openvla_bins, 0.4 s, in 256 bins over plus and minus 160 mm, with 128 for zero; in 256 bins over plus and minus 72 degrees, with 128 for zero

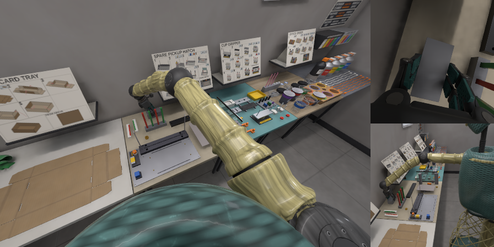R -270 -102 1030, 31 52 80, 42 68 -60, 57. Base. Head -11 48. Camera 761, 0 -67 -75

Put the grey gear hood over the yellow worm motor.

128 120 120 128 128 128 105 128 128 128 128 128
